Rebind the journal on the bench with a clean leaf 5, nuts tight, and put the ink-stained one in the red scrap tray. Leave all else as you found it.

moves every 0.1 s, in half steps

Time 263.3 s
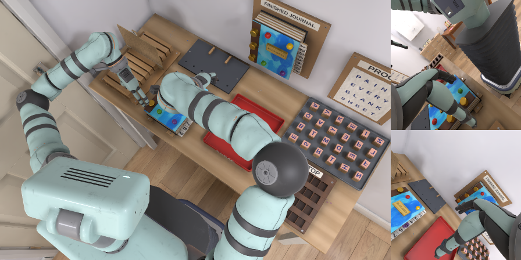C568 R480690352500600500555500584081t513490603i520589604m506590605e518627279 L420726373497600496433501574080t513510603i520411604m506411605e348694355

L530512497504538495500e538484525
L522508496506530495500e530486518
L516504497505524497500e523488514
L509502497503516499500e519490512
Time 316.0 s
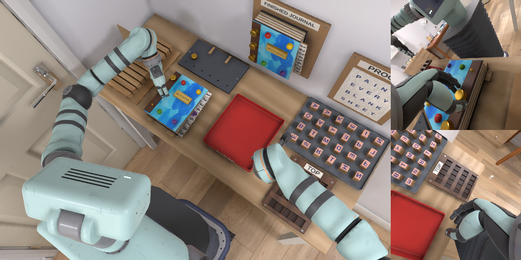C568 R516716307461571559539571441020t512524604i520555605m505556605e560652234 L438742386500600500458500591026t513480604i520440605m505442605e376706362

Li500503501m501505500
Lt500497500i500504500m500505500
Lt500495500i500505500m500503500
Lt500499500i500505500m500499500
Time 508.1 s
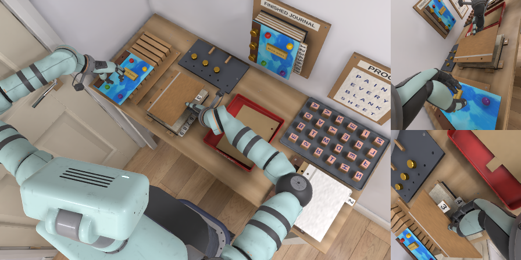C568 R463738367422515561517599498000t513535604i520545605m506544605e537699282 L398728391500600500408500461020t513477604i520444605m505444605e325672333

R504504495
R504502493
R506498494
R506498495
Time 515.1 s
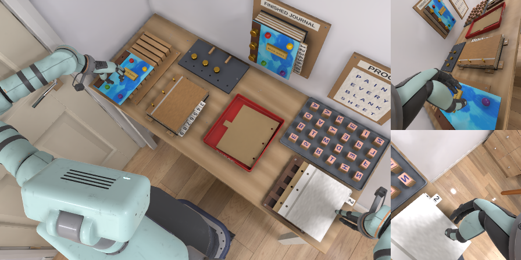C568 R578742271444572542557570456020t513523604i520556605m506556605e557661203 L398728391500600500408500461020t513477604i520444605m505444605e325673333

R506504494
hold
hold
hold
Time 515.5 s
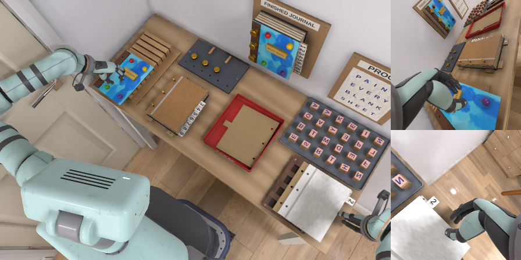C568 R579743270445572542557569456020t513523604i520556605m506556605e557661203 L398728391500600500408500461020t513477604i520444605m505444605e325673333

hold
R497498501
hold
R498498499
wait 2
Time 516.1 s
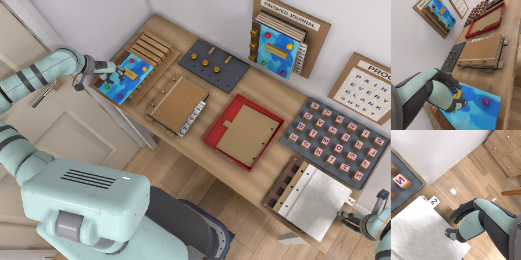C568 R579743270445572542557569456020t513523604i520556605m506556605e557661203 L398728391500600500408499461020t513477604i520444605m505444605e325672333

R498516499
R496534499
R496532499
R498520499
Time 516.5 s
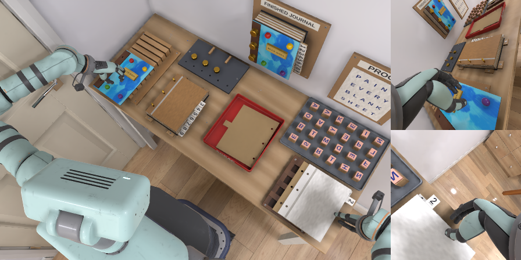C568 R578750271445572542557570456020t513523604i520556605m506556605e559663205 L398728391500600500408499461020t513477604i520444605m505444605e325672333

R495508503502500501500
R487502507503500503500
R476498516506500506500e503496511
R470494522509500511500e503496511
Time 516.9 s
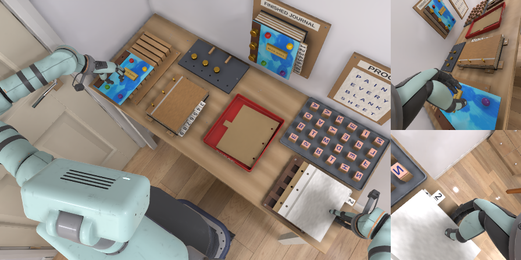C568 R575750274442568545554573459020t513523604i520556605m506556605e559663206 L398727391500600500408500461020t513477604i520444605m505444605e325672333

R481484513513500519500e500500500
R496478501519500525500
R504474495523502528500
R504476493523500528500
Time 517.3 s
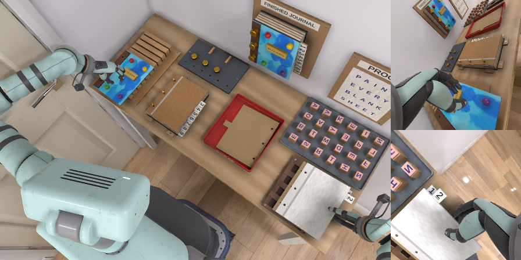C568 R573746275431549553539587470020t513523604i520556605m506556605e559664205 L398728391500600500408500461020t513477604i520444605m505444605e325672333

R504482495523500528500
R504486495523500528500
R504490495521500527500
R503494497519500525500t500502500i500497500m500497500
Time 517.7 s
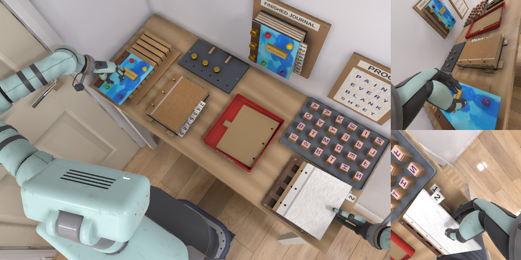C568 R574743274423524559519597485020t513523604i520556605m506556605e560667206 L398728391500600500408500461020t513477604i520444605m505444605e325672333

R501500496512500514500t500504500i500495500m500495500
R501504496m500495500
R499506497t500503500i499495500m500495500
R499506497500500500500t500503500i499495500m500495500
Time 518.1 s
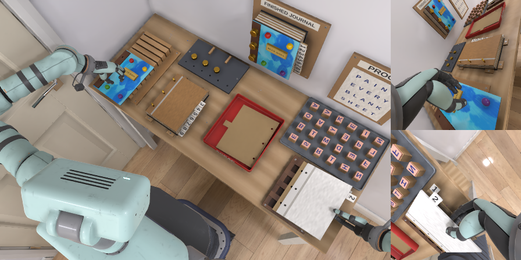C568 R574744274422519560515598488011t513527604i520550605m506550605e560669207 L398728391500600500408500461020t513477604i520444605m505444605e325672333

Rt500503501i500495500m500495500
Rt500503501i500494500m500494500
R499486497505500506500t500504500i500494500m500494500
R499474497509500511500t500506500
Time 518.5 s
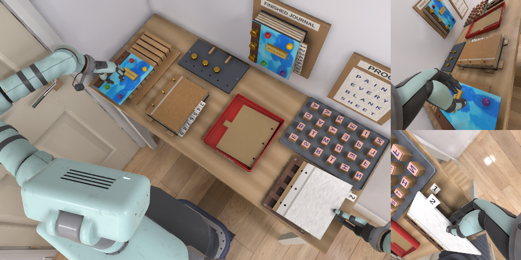C568 R574742274422515560512599491002t513530605i520544606m506544606e560670207 L398728391500600500408499461020t513477604i520444605m505444605e325672333

R499462497508500509500t500503499i500498499m500498499
R498454499505500506500t502519493i497491496m499491495
R498468499t504534481i495484491m498484489
Rt507543470i494480488m497480485
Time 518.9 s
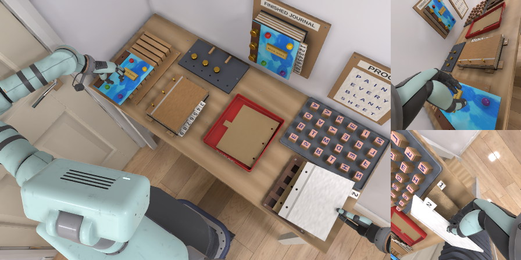C568 R574736274421511560509599493000t512531605i520542605m506543605e560668205 L398728391500600500408500461020t513477604i520444605m505444605e325672333

R499496497
Rt508542471i493479488m497479486
hold
hold
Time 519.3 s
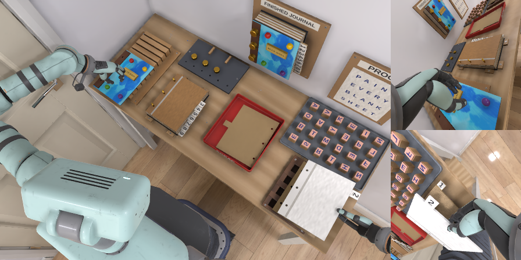C568 R574736273421511560508599493000t513533604i520542605m506543605e560668205 L398728391500600500408499461020t513477604i520444605m505444605e325672333

R468482523
R437468547
R424468554
R424476556
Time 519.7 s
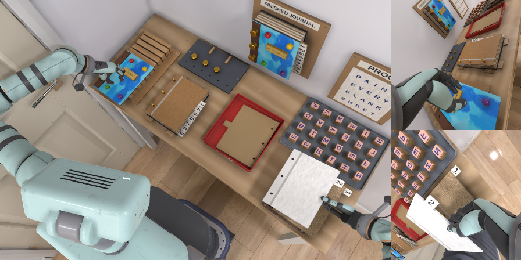C568 R561731283421511560509599493000t513533604i520542605m506543605e558665203 L398728391500600500408499461020t513477604i520444605m505444605e325672333

R425486560
R426494561501502503500e507500523
R426496561
R426496561499502502500
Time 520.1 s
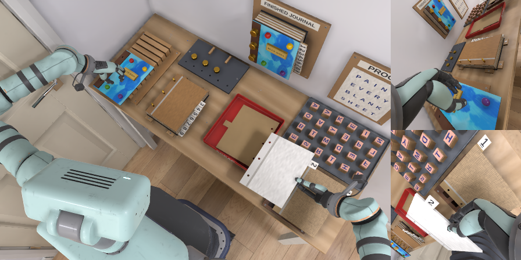C568 R545730297421510561507600493000t513533604i520542605m506543605e560665208 L398728391500600500408499461020t513477604i520444605m505444605e325673333

R426498561
R426498561
R428496561501502503500
R428498561e511506566
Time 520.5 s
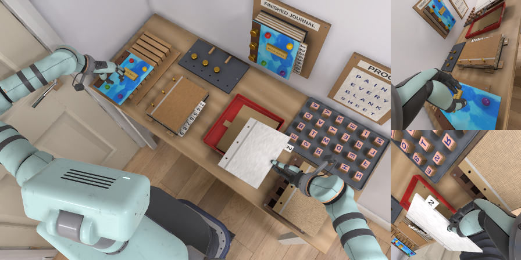C568 R529730311422509562506600493000t513533604i520542605m506543605e562668218 L398728391500600500408499461020t513477604i520444605m505444605e325673333

R428498563499502502500
R428498563
R428498561
R429498559499502502500
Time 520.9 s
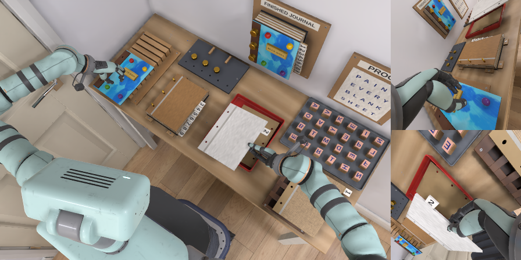C568 R512730326422509562505600492000t513533604i520542605m506543605e563668234 L398728391500600500408499461020t513477604i520444605m505444605e325672333

R428498561
R428498561
R428498561502502501500
R428498561501504503500
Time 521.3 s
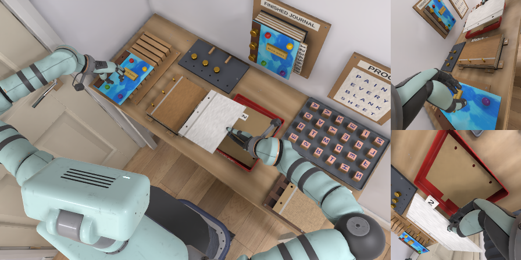C568 R496730340423508563504600493000t513533604i520542605m506543605e559667254 L398728391500600500408499461020t513477604i520444605m505444605e325672333

R430498562
R429500559
R429500559499502502500
R429500559
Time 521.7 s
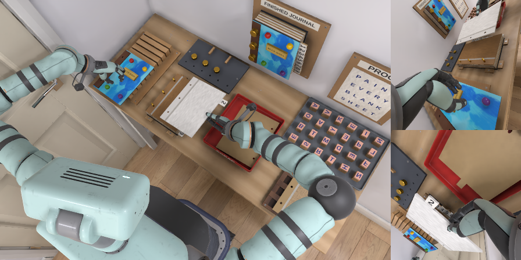C568 R480731354423507564502600492000t513533604i520542605m506543605e549666273 L398728391500600500408499461020t513477604i520444605m505444605e325672333

R430506558
R431514554
R441520547
R456520534
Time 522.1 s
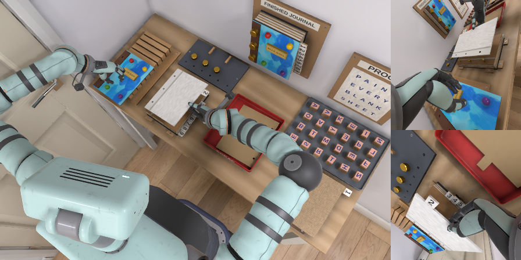C568 R465735365423507564502600492000t513533604i520542605m506543605e535668287 L398728391500600500408500461020t513477604i520444605m505444605e325672333

R476510516
R495500503
hold
hold
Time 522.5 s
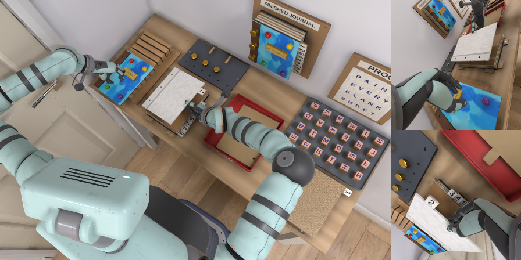C568 R463736367424507564502600492000t513533604i520542605m506543605e532670290 L398728391500600500408500461020t513477604i520444605m505444605e325672333

R501498498500502500500
hold
R499500496501500498500
R502504494497498497500
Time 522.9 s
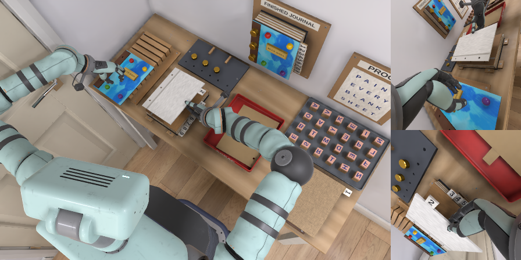C568 R463736367424508564503600491000t513533604i520542605m506543605e531669290 L398728391500600500408500461020t513477604i520444605m505444605e325672333

R501508496497498497500
R501510496499498497500
R501510496
R501508496
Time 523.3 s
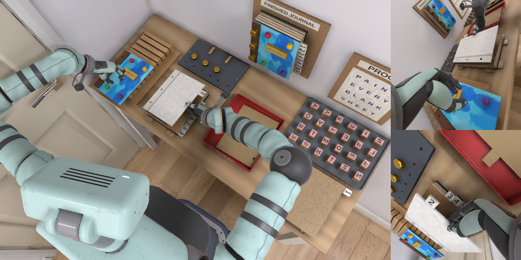C568 R463739367423510563505599490000t513533604i520542605m506543605e531670291 L398728391500600500408500461020t513477604i520444605m505444605e325672333

R501504496
R504500495m497478484
R504500493
R504498493
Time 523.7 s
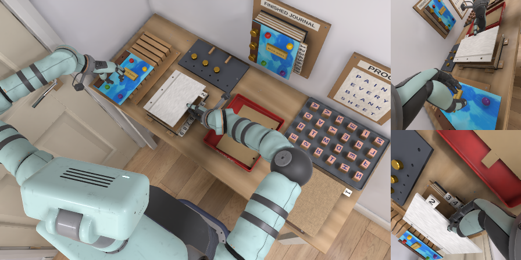C568 R464740366423510563505599490000t513533604i520542606m505543606e531671291 L398728391500600500408500461020t513477604i520444605m505444605e325672333

R504498495
R501500498
R499502497
R499504497
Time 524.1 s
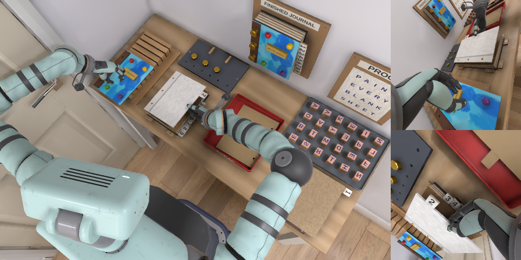C568 R464741366423510563505599490000t513533604i520542606m505543606e532672291 L398728391500600500408500461020t513477604i520444605m505444605e325672333

R499504497
hold
hold
hold
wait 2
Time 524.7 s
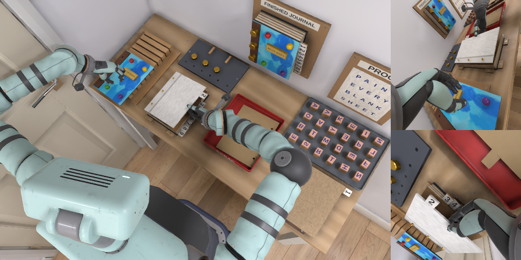C568 R464742366423510563505599490000t513533604i520542606m505543606e531673291 L398728391500600500408500461020t513477604i520444605m505444605e325672333

R499496496
hold
R501496496
hold
Rt508540472i492478487
hold
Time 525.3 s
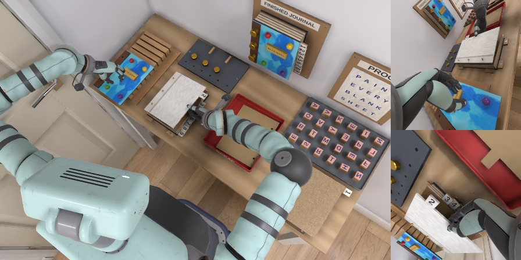C568 R464742366423510563505599490000t513533604i520542606m505543606e532672291 L398728391500600500408500461020t513477604i520444605m505444605e325672333

R499496497499500497500
R498494499496500492500t506533482i494483491m498483489e479476512
R496488501495496484500t502512496i498494498m499494497
R496484505491490476500t500499500i500501500m500501500
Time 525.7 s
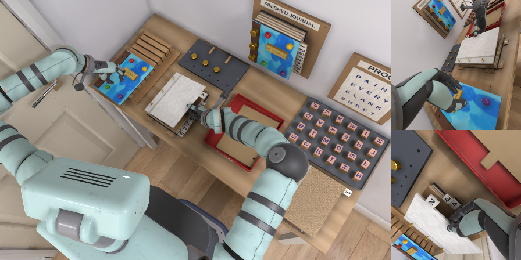C568 R464741366423517562511599488000t513532604i521543606m505543606e528667293 L398728391500600500408499461020t513477604i520444605m505444605e325672333

R508484521487492475500t500499500i500501500
R522486538485498474500t500499500i500504501m500502500
R532492546482500476500t501499499i500504500m500502500
R537496543484500478500t501496499i501510500m500507499
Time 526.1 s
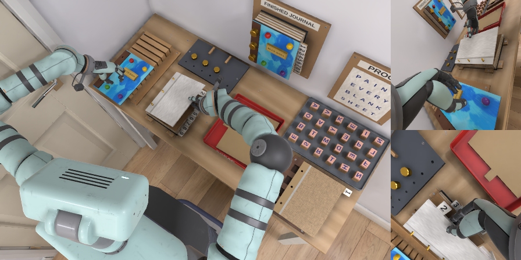C568 R468740373426538556530593477003t512529605i520544606m505546606e519663297 L398728391500600500408500461020t513477604i520444605m505444605e325672333

R534498538486500479500t501490499i500514498m500510499
R531500529484500478500t500493500i500514497m500509500
R526504510482502478500t500497500i499507499
R523512493481502475500i500501500
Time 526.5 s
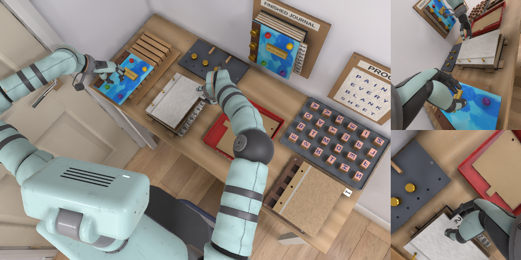C568 R475742380434556550545583466022t513522604i520558604m505556605e510665301 L398728391500600500408499461020t513477604i520444605m505444605e325672333

R516520490482500471500i500498501
R511526491482500471500
R515512486484502478500
R521498479490500486500
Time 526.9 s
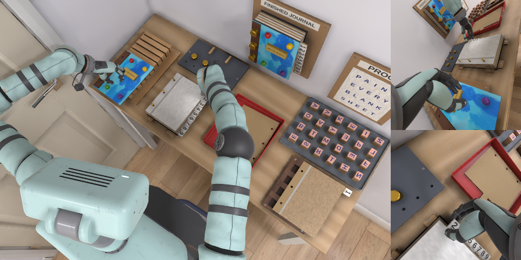C568 R478747378446573542558568456021t513523604i520556605m505556606e500668303 L398728391500600500408500461020t513477604i520444605m505444605e325672333

R516494484
R507496490499500497500
R502496494
hold
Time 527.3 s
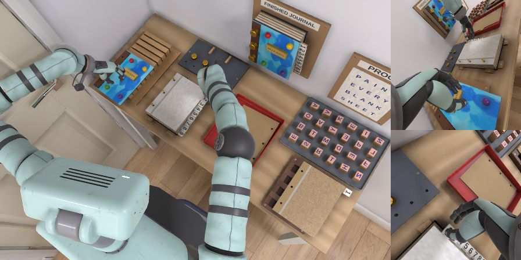C568 R481746376449577539561564454021t513523604i520556605m505556606e501666303 L398728391500600500408500461020t513477604i520444605m505444605e325672333

R502492494
R514460481
R530432463
R545442443
